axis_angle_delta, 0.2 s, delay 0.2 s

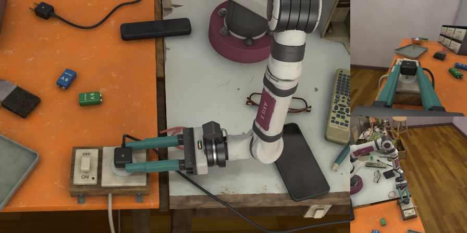R 444 37 66, 65 -75 -14, -76 -66 0, 35. Camera 762 354 874, -45 -32 -83, -62 78 3

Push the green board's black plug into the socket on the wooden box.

position: 0.0 -0.1 -1.6; rotation: 0.70 0.71 0.05 1.1; gripper: 0.0
